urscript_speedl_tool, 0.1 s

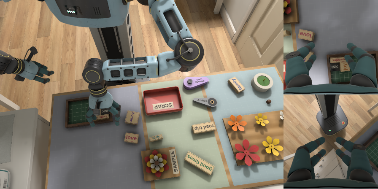R -454 732 471, 25 91 34, 81 0 -59, 26, tips 19 -21 131, 19 21 131, -19 21 131, -19 -21 131. L -177 744 258, 1 90 -44, -100 0 -4, 78, tips 19 47 131, 19 -47 131, -19 -48 131, -19 47 131. Base. Camera 825, -4 90 44, 100 5 0

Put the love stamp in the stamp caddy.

speedl(in_tool([0.000, 0.000, 0.000, 0.00, 0.00, 0.00]), a=5) # right
rq_move(196) # right
set_thumb([0.000, 0.000, 0.000]) # right
set_index([0.000, 0.000, 0.000]) # right
set_middle([0.000, 0.000, 0.000]) # right
set_ring([0.000, 0.000, 0.000]) # right
speedl(in_tool([0.109, -0.192, 0.066, -0.17, 0.24, 0.29]), a=5) # left
rq_move(76) # left
set_thumb([0.000, 0.000, 0.000]) # left
set_index([0.000, 0.000, 0.000]) # left
set_middle([0.000, 0.000, 0.000]) # left
set_ring([0.000, 0.000, 0.000]) # left
set_base([0.000, 0.000, 0.00])
